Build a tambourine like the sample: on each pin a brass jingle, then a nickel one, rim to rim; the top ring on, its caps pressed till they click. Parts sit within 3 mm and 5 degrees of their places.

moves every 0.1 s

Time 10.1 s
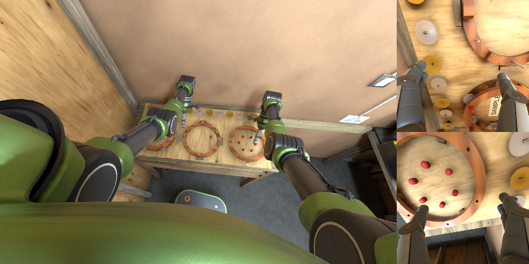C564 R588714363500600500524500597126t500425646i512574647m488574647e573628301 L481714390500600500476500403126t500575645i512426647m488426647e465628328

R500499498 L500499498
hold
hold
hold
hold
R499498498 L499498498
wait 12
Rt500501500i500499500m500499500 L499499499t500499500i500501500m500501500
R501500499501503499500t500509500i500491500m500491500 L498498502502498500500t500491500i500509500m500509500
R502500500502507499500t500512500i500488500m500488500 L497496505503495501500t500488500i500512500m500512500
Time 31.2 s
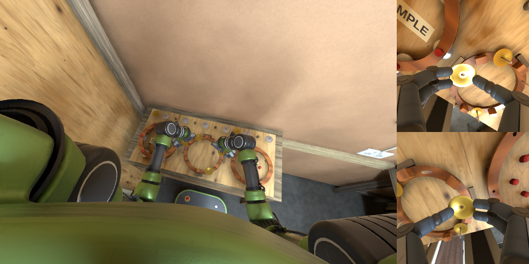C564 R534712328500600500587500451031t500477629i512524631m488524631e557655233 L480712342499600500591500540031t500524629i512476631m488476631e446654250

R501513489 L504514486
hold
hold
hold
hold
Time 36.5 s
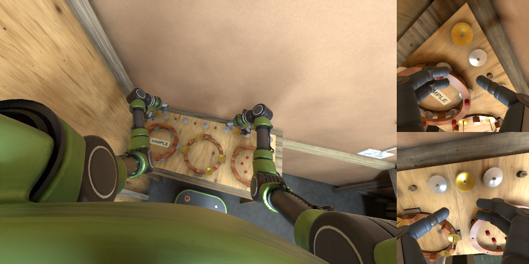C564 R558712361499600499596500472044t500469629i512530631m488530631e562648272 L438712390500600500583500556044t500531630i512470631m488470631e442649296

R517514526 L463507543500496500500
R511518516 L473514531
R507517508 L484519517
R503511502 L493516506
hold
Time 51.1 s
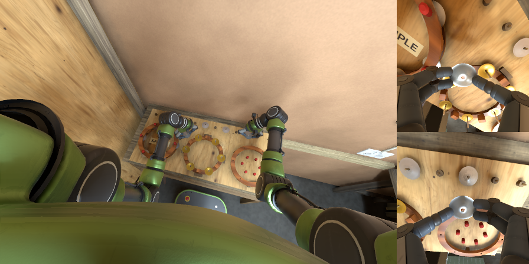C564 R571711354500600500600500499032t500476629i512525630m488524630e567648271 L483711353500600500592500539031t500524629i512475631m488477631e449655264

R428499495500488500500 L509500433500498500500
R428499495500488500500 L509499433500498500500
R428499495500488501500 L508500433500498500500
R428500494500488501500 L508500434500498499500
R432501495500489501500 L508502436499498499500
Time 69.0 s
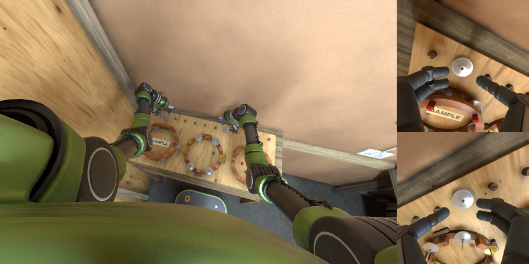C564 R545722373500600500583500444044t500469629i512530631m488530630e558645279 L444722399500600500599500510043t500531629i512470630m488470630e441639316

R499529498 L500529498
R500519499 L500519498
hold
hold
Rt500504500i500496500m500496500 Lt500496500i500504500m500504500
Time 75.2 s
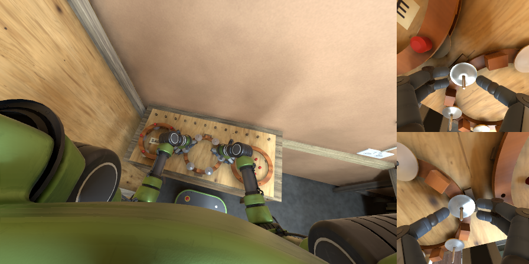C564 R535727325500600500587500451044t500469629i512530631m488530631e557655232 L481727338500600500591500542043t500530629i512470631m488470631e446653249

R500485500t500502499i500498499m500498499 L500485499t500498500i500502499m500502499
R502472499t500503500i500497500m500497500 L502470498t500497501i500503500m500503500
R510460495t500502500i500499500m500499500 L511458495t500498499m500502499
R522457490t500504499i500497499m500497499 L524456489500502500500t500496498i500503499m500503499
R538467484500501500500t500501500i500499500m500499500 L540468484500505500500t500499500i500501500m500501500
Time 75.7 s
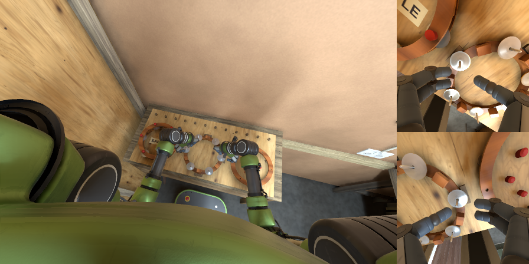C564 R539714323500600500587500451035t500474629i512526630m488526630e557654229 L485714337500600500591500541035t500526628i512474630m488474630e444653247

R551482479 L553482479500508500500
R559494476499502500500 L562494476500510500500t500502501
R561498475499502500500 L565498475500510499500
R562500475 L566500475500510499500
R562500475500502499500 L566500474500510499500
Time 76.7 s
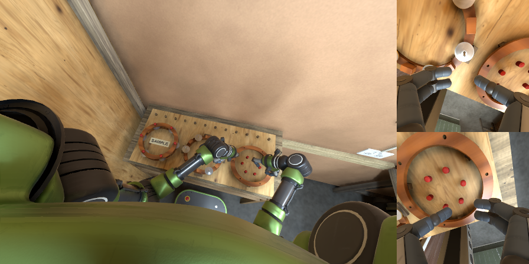C564 R588711304499600500584501446036t500473629i512526630m488526630e548654228 L538712317499600500599500515037t500527629i512474631m488474631e448655265

R553510479 L554508479500509499500
R538517484 L539516484
R522521490 L522521490
R509516495 L509517495
L502509498
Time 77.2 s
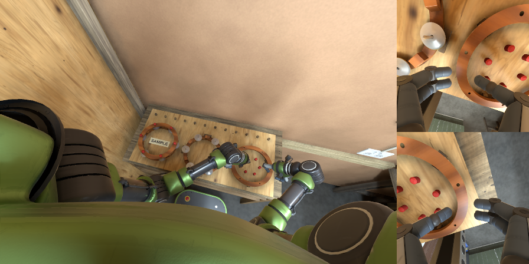C564 R601718299499600500584500446036t500473629i512526630m488526630e550655234 L551718312500600500600500509037t500528629i512474631m488474631e457654270

R499502499
hold
hold
hold
R498512499 L498512499
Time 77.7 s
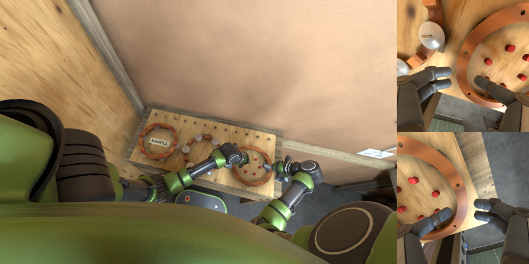C564 R601719299500600499584500446036t500473629i512526630m488526630e551655234 L551718312500600500600500509037t500528629i512474631m488474631e458654270

R497524499 L497525498
R497532499 L497532498
R498529499 L498529499
R499519499 L499519499
R499509499 L499510499
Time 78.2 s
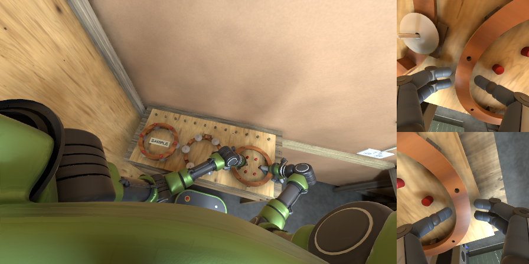C564 R600729299500600499584500446036t500473629i512526630m488526630e552655234 L551729312500600500600500509037t500528629i512474631m488474631e459654270

hold
Rt500504500i500496500m500496500 Lt500496500i500504500m500504500
Ri500495500m500495500 Lt500495500i500505500m500505500
Rt500505500m500495500 Lt500495500i500505500m500505500
Rt500504500i500495500m500495500 Lt500495500i500505500m500505500
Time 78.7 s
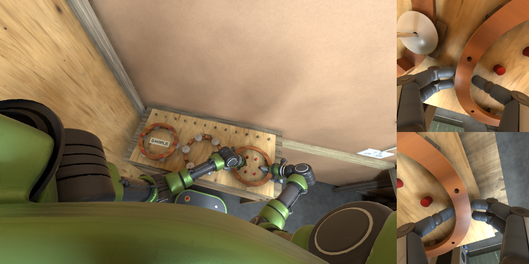C564 R600730299500600499584500446027t500478629i512522630m488521630e552655234 L551730312500600500600500509027t500523629i512479630m488479631e459654270

Rt500504500i500495500m500495500 Lt500495500i500505500m500505500
Rt500504500i500495500m500495500 Lt500495500i500505500m500505500
Rt500504500i500495500m500495500 Lt500495500i500505500m500505500
Rt500501500i500499500m500499500 Lt500499499i500501499m500501499
Rt500504497i500497498m500497498 Lt500495497i500504498m500503498
Rt500508495i500494497m500494497 Lt500492494i500506496m500506496
R499498500t500509494i500493496m500493496 L499497500t500491494i500507496
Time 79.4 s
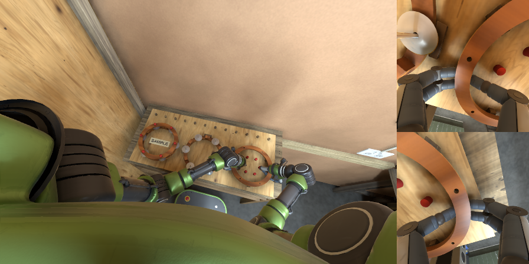C564 R600730299500600499584500446019t500482628i512518630m488517630e552655234 L550730312500600500600500509018t500518628i512482630m488483630e459654270

R499486500t500509495i500493497m500493497 L499486500t500491495i500508497m500507497
R497472500 L498472500
R489460502t500508496 L490460501t500492496
R478456504 L478455504
R461466508 L461466508
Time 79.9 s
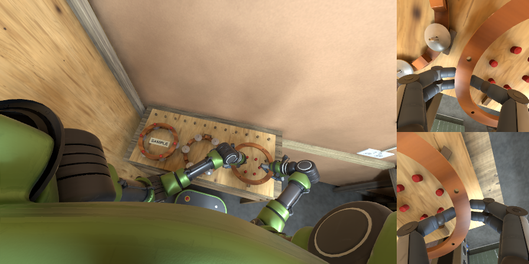C564 R596717300500600499584499446018t500482628i512517630m488517630e549654232 L547717313500600500600500509018t500517628i512482630m488483630e455655269

R447480512 L448480512
R438492514 L439492514
R436497515 L436497515
R435499515 L436499516
R436500515 L436500515
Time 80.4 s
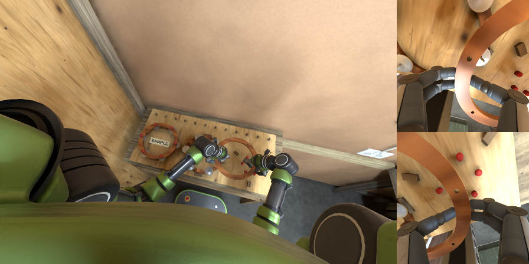C564 R572714306501600499584499446018t500483628i512518630m488517630e547653222 L523714319501600500600499509018t500517628i512482630m488483630e443654260

R436500515 L436500515
R436500514 L436500515
R435499515 L436499515
R435499515 L436499515
R437499515 L437500515
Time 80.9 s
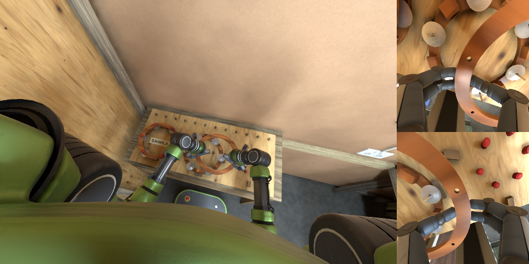C564 R546714313501600499584499446018t500483628i512518630m488517630e555652218 L496714326501600500600499509018t500517628i512482630m488483630e440653248

R440500514 L440501514
R453505511 L453506510
R468510507 L468510507
R483510503501501501500 L483510502
hold
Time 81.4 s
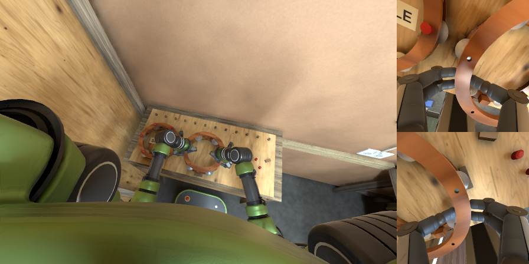C564 R530717317500600499584499445018t500483628i512518630m488517630e559653222 L481717329501600500600499509018t500517628i512482630m488483630e445652244

hold
L500500499
hold
hold
R501502500 L501503499
R501505499 L502506499
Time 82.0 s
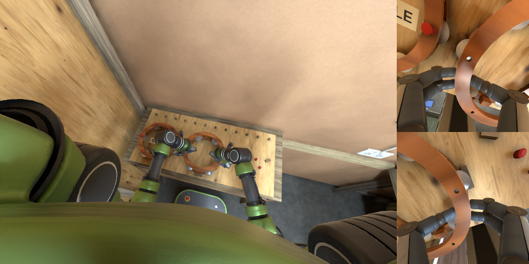C564 R530718317500600500584500445018t500483628i512518630m488517630e559653222 L480718329500600500600500509018t500517628i512482630m488483630e445652244

R501510499 L502510499
R501514499t500507497i500492496 L501513499
R500517499 L500517499
R500518499 L500518499
R499513499 L500513499
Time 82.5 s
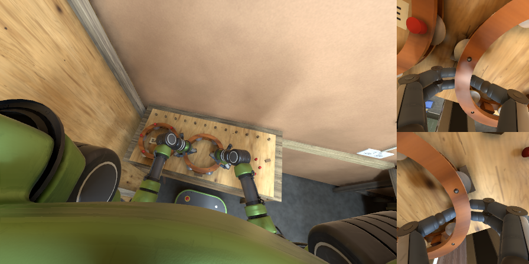C564 R531723317500600500583500445018t500482628i512517630m488517630e559654223 L481723329500600500600500509018t500517628i512483630m488483630e445652245

hold
hold
L500500499
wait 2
Rt500504498i500496498m500496498 Lt500496498i500504498m500504499
Rt500501500i500499500m500499500 Lt500499500i500501500m500501500
Rt500498500i500501500m500501500 Lt500502500i500499500m500499500
Rt500497500i500503500m500503500 Lt500503500i500497500m500497500
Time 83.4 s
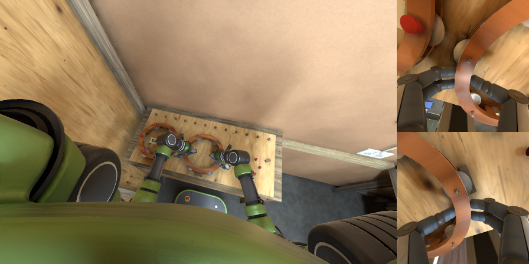C564 R530725317500600500583500445021t500481629i512519630m488518631e559654223 L481725329500600500600500509021t500519629i512481631m488481631e445653245

Rt500496500i500504500m500504500 Lt500504500i500496500m500496500
Rt500493500i500507500m500507500 Lt500507500i500493500m500493500
hold
hold
hold
hold
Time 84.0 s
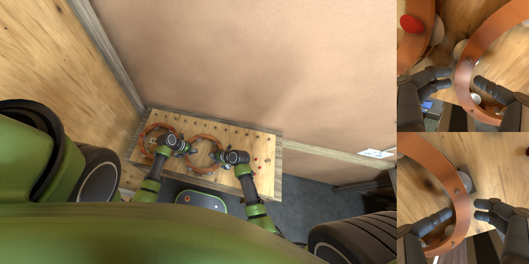C564 R530725317500600500583500445036t500473629i512526631m488526631e559654223 L481725329500600500600500509035t500526629i512474631m488474631e445652245

R500496499 L500493499t500501501
R500488499t500500501 L500481499
R500479499 L500468499
R500470499 L500458499
R509467499500499500500t500505500i500495500m500495500 L494457502
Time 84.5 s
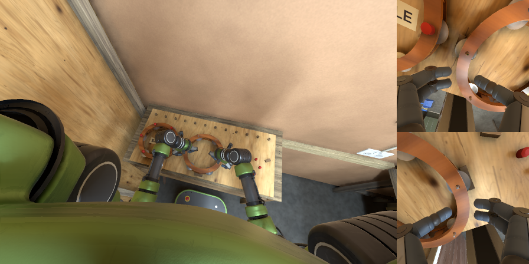C564 R530718317500600500584500445036t500473630i512526631m488526631e559653222 L481715329500600500600500509037t500527630i512474631m488474631e445652244

R523471497500498500500 L485462506
R540480496500497500500t500505500i500495500m500495500 L474473512500499500500
R553489494500496500500t500505500i500495500m500495500 L466484516500498501500
R561495494500495500500t500501500i500499500m500499500 L460493519500497501500
R564499493500495499500t500505498i500497499m500496499 L458498520500497501500
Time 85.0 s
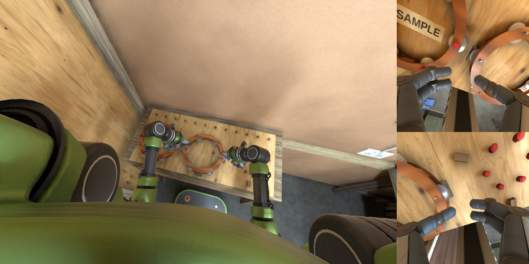C564 R549711315499600500586501449023t500480630i512520630m488519631e555653220 L469706335500600500599500511037t500527630i512474631m488474631e448653246

R565500493500495499500t500502500i500497500m500498500 L457500520500497500500
R565500493499495499500t500504498i500497499m500497499 L457500520500497500500
R565500493499495499500t500500501i500499501m500499501 L457499520
R565500493499495499500 L457499520500498501500
R562503494500495499500 L458499519500498501500
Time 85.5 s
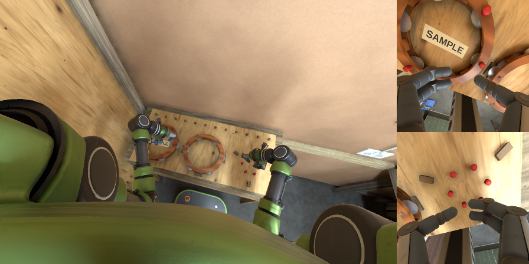C564 R576711312499600500590501455018t500482629i512518631m488517631e551654227 L451706344501600500599499514037t500527630i512474631m488474631e451654256

R557510494500495499500 L461500517500497501500
R544517495 L467499514
R528522496 L475499511
R514520497 L483499507
R505513498
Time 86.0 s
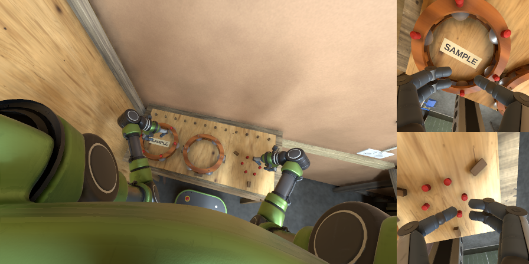C564 R590719311500600500591500459019t500482630i512518631m488517631e554655235 L439706349500600500599500517037t500527630i512474631m488474631e450655264

hold
hold
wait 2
Lt500506506i500495506m500494506
Lt500521514i500480514m500480514
Lt500537516i500463516m500463516
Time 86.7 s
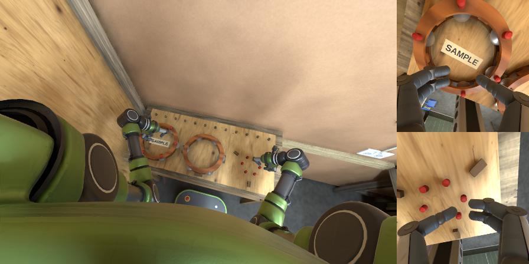C564 R590719311500600500591500459019t500482630i512518631m488517631e554655235 L439706349500600500599500517051t500535636i512467638m488467637e450655265

Lt500537510i500460509m500460509
Lt500524503
Lt500514499i500487499m500487499
hold
hold
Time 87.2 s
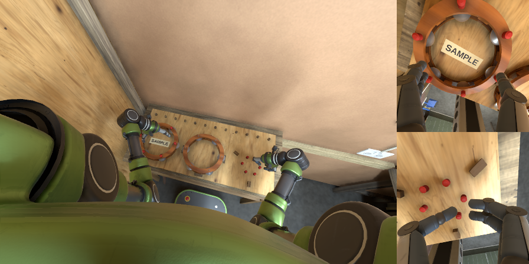C564 R590719311500600500591500459019t500482630i512518631m488517631e554655235 L439706349500600500599500517126t500574646i512426647m488426646e450655265

R499509499 Lt500496499i500505500m500505500
R499519499 Lt500488500i500512500m500513500
R499525499 Li500512500m500512500
R500525499 Lt500489500i500511500m500511500
R500522499 Lt500489500i500511500m500511500
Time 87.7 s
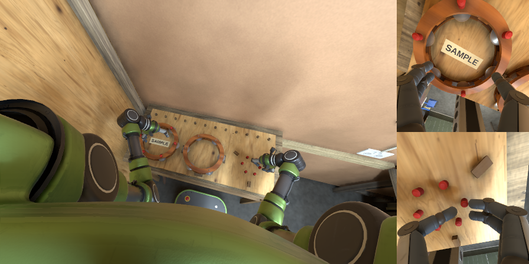C564 R590726311500600500591500459019t500482630i512518631m488517631e555655236 L439706349500600500599500517106t500563646i512439647m488440647e450655265

R500519499 Lt500489500i500511500m500512500
R500512499 Lt500490500i500511500m500511500
Lt500490500i500511500m500512500
Lt500490500i500511500m500512500
Rt500504500i500495500m500495500 Lt500490500i500511500m500512500
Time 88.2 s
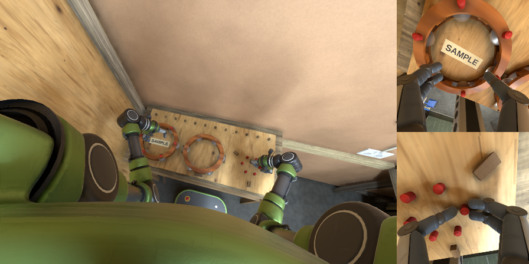C564 R590731311500600500591500459019t500482630i512518631m488517631e555655237 L439706349500600500599500517073t500547646i512456647m488457647e450655265

Rt500505500 Lt500489500i500512500m500512500
Rt500505500i500494500m500494500 Lt500489500i500512500m500511500
Rt500505500i500494500m500494500 Lt500488500i500506500m500505500
R499500499t500505500i500494500m500494500 Lt500494500i500506500m500505500
Rt500501499i500499499m500499499 Lt500498499i500502499m500502499
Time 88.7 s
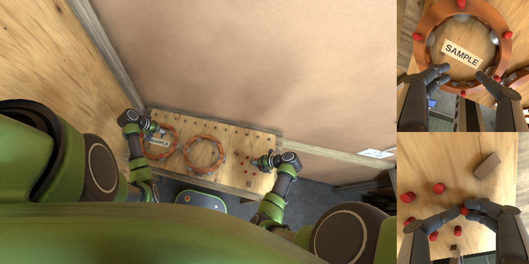C564 R590731311500600500591500459006t500488630i512511632m488510632e555655237 L439706349500600500599500517045t500531646i512469647m488469647e450655265

Rt500502498i500499498m500499498 Lt500497499i500505499m500505499
Lt500499500i500501500m500501500
R500498499 Lt500496499i500502500m500502500
R500484499 Lt500499500i500500501m500499500
R499468499
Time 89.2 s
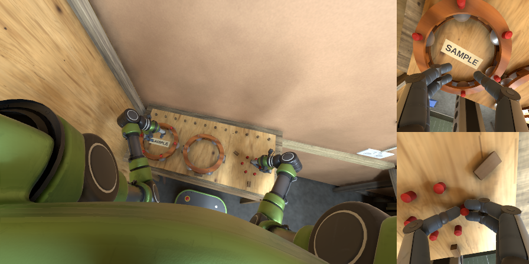C564 R590731311500600500591500459006t500488629i512511631m488510631e555655236 L439706349500600500599500517039t500529645i512472647m488473646e450655265

R495451501
R486444503
R468455508 Li500500499
R449472512
R436489515
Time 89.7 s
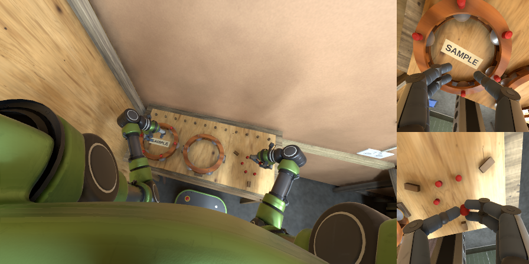C564 R581712313501600500591499459006t500488629i512511631m488510631e553655232 L439706349500600500599500517040t500529645i512472647m488472646e450655265

R430496516
R429499516
R429500517
R429500517
R429500517
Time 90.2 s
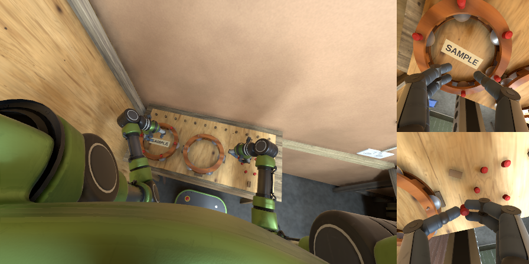C564 R553711321501600499591499459006t500488629i512511631m488510631e555654228 L439706349500600500599500517040t500529645i512472646m488472646e450655265

R429500517
R429500517
R428500517
R428500518
R429500517
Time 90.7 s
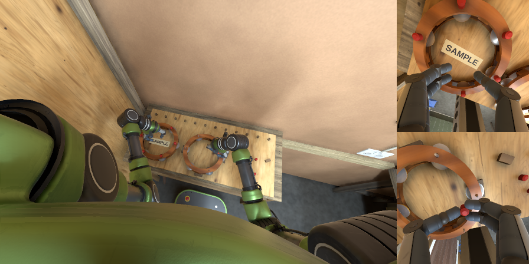C564 R523711328501600500591499459006t500488629i512511631m488510631e557655236 L439706349500600500599500517040t500529645i512472646m488472646e450655265

R429500517
R429500517
R429500517
R431500517
R435502515
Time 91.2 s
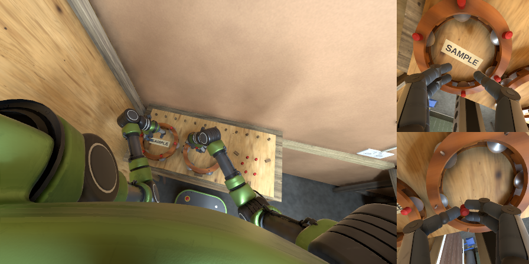C564 R494712335501600499591499459006t500488629i512511631m488510631e550654251 L439706349500600500599500517040t500529645i512472646m488472646e450655265

R451509511
R468516506
R486515502
R495509500
hold
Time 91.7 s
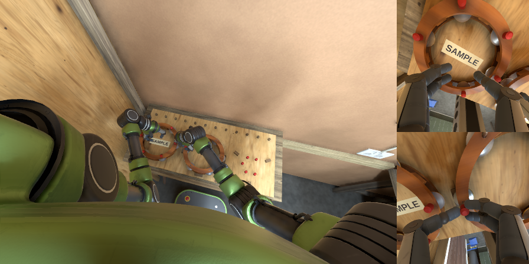C564 R481717338501600500591499459006t500488629i512511631m488510631e543651259 L439706349500600500599500517040t500529645i512472646m488472646e450655264

hold
hold
hold
R501501500
R502502500
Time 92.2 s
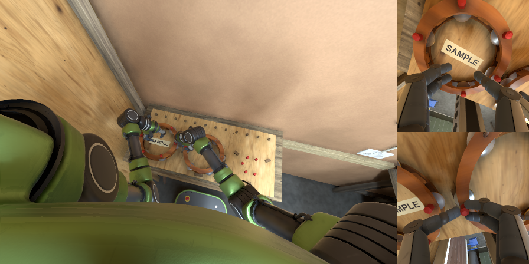C564 R481717339500600500591500459006t500488629i512511631m488510631e543651259 L439706349500600500599500517040t500529645i512472646m488472646e450655264

R502504499
R502506499
R501507499
R501507499
R500505499
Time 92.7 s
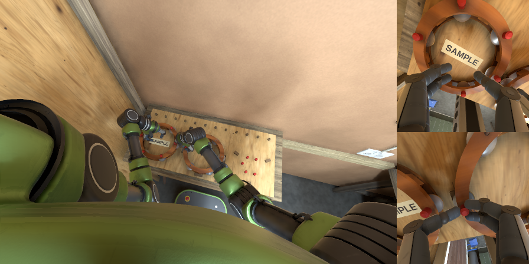C564 R481720339500600500591500459006t500488629i512511631m488510631e543651259 L439706349500600500599500517040t500529645i512472646m488472646e450655265

hold
hold
hold
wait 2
R501499499
hold
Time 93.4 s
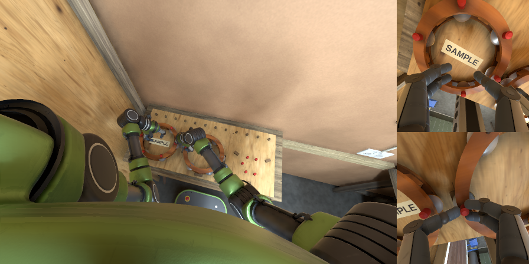C564 R481720339500600500591500459006t500488629i512511631m488510631e543651260 L439706349500600500599500517040t500529645i512472646m488472646e450655265

hold
Rt500501500i500499500m500499500
Rt500501500i500499500m500499500
R501499499t500498500i500502500m500502500
Rt500497500i500503500m500503500
